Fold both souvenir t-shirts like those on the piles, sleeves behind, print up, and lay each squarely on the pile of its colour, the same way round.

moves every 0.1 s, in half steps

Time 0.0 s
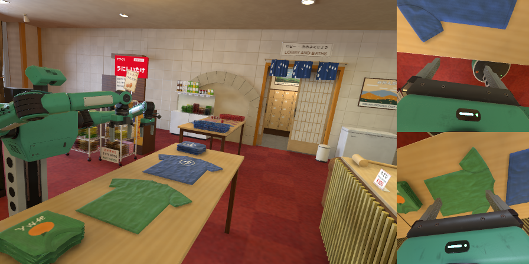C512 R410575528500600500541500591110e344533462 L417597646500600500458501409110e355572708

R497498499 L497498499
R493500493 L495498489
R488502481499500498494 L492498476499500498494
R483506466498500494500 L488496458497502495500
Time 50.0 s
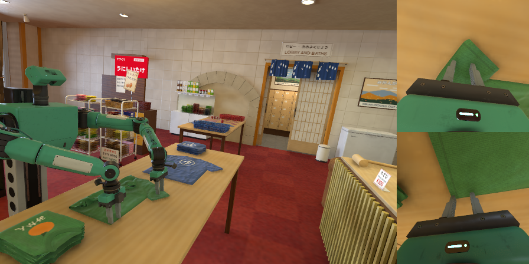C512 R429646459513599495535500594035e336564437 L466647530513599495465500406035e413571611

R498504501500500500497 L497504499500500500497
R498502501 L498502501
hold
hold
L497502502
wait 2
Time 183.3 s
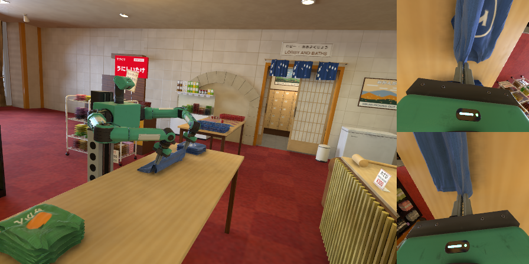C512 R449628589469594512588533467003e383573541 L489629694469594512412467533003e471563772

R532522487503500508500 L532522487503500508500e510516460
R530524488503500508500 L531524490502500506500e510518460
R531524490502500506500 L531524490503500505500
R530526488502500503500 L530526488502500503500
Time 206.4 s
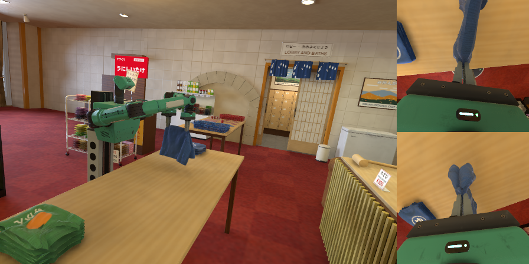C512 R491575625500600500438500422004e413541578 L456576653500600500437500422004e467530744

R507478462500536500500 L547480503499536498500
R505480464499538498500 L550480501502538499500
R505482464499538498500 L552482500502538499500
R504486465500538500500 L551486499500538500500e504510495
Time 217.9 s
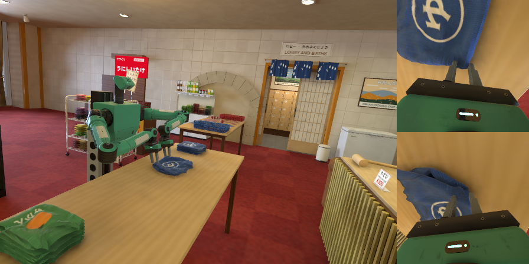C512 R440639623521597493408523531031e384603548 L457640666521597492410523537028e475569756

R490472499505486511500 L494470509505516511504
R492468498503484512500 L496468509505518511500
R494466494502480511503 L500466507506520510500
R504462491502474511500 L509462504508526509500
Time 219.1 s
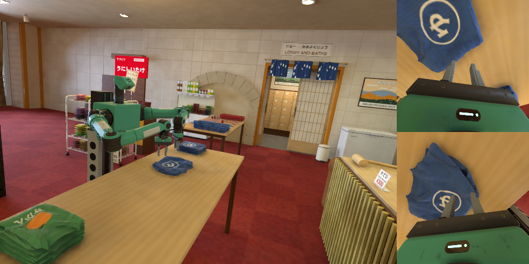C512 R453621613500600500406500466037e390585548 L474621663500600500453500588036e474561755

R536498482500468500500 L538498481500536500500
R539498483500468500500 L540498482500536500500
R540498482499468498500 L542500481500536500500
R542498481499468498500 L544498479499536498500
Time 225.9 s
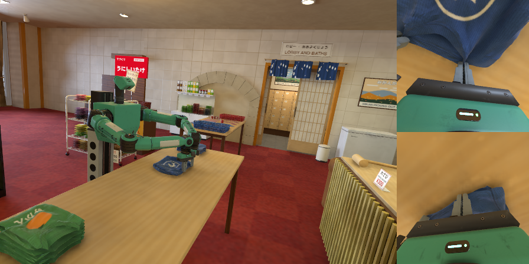C512 R493641606500600500430500429003e408590566 L506642638500600501509499600003e473576724

R493452504 L493452504e500474504
R492452503 L493452504e501472502
R492454503 L492454505
R490454504 L490454506
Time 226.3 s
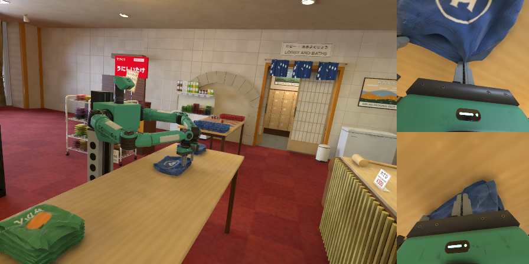C512 R491632606500600500430500429003e408586565 L505632639500600500508500600003e474570726

R487456506 L487456506
R485454507 L486454509
R484456508 L485456510
R484456508 L482456509
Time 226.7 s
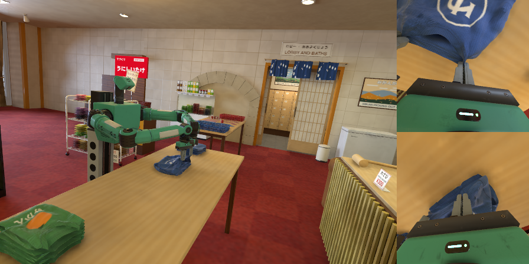C512 R489622608500600500430500429003e408582564 L502623641500600500508500600003e474566728

R484464508 L484464508
R487476506 L488476507
R492486503 L493486504
hold
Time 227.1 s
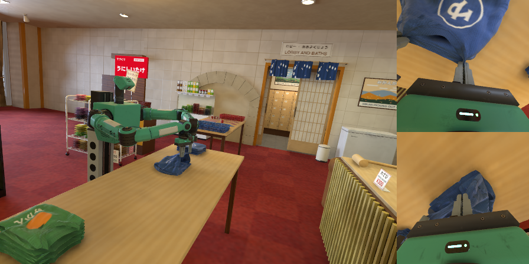C512 R487618609500600500430500429003e407580563 L500619641500600500509500600003e474563730

hold
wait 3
R498496501 L499496503e500496496
R498486501e502488503 L499486503e500484496
R498474501e502476503 L498472501e500474496
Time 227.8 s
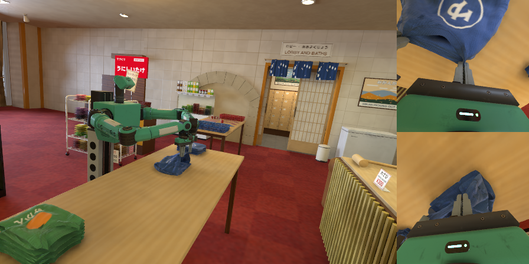C512 R487617608500600500430500429003e407578563 L500618641500600500509500600003e474561730

R497460499e501464502 L497460502e500464496
R497450499e502454503 L497452502e500458496
R498442501e504450502 L499444503e500454496
R498448501e505454504 L499448503e500458496
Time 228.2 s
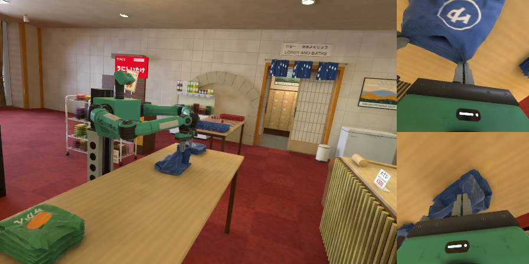C512 R487607608500600500430500429003e407569563 L500607641500600500509500600003e474551730

R498452501e502458503 L498452501e500460496
R498456501e502460503 L498456501e500460496
R498452501e502456503 L498452501e500458496
R497456502e502458503 L497454502e500458496
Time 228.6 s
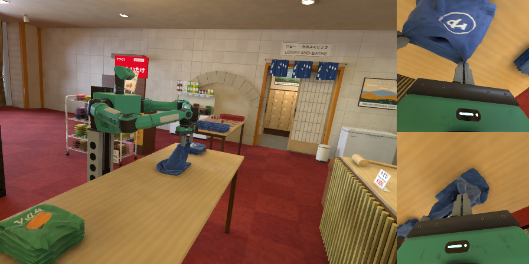C512 R487597608500600500430500429003e408559563 L500597641500600500509500600003e474542730

R497452502e502456503 L497452502e500458496
R497452499e502456503 L498454501e500458496
R497450499e502454503 L498452501e500458496
R498454501e502456503 L498454501e500458496
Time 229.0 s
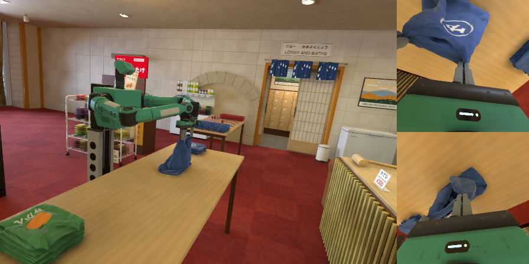C512 R487587608500600500430500429003e407549563 L500588641500600500509500600003e474532730

R498458501e502458503 L499458503e500460496
R498470501e502466503 L499470503e500466496
R498484501e502480503 L497484502
Re502496503 L497494502
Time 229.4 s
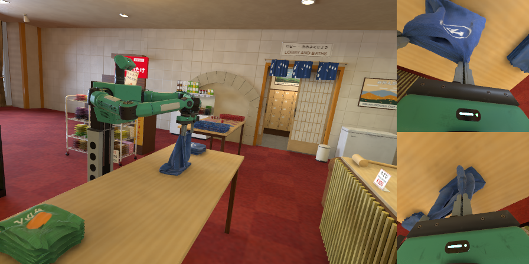C512 R487580609500600500430500429003e407542563 L500581641500600500509500600003e474524730

R497498499
hold
hold
hold
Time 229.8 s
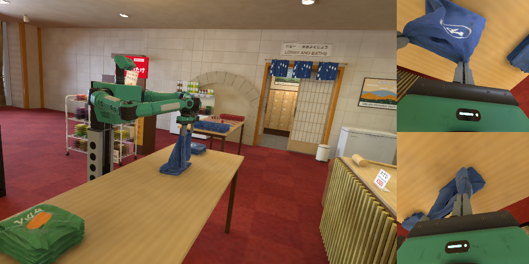C512 R487580608500600500430500429003e407542562 L500581641500600500509500600003e474525730

hold
hold
hold
hold
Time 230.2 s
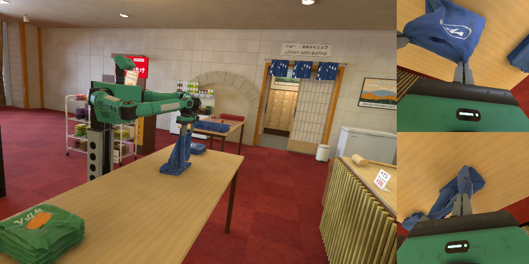C512 R487580608500600500430500429003e407542562 L500581641500600500509500600003e474525730

hold
hold
hold
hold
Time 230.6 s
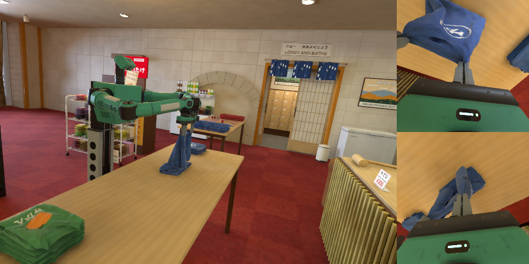C512 R487580608500600500430500429003e407542562 L500581641500600500509500600003e474525730

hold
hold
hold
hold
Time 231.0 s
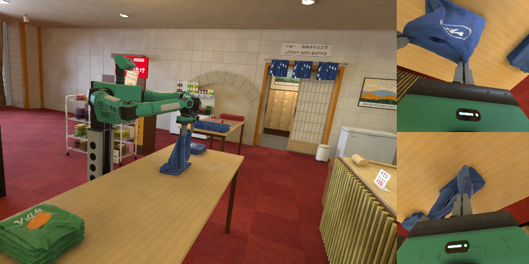C512 R487580608500600500430500429003e407542562 L500581641500600500509500600003e474524730

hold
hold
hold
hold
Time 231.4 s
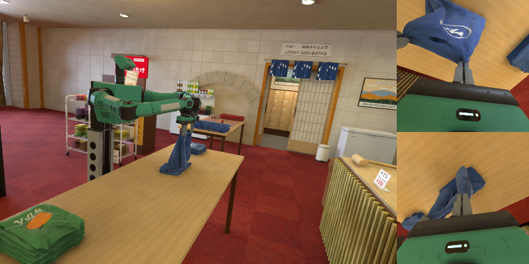C512 R487580608500600500430500429003e407542562 L500581641500600500509500600003e474524730

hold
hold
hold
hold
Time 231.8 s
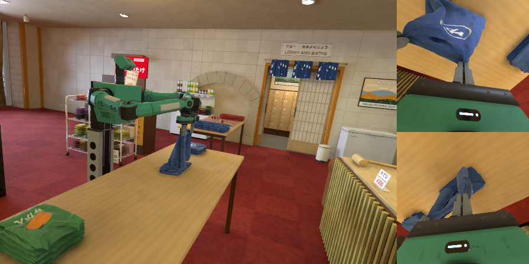C512 R487580608500600500430500429003e407542562 L500581641500600500509500600003e474524730

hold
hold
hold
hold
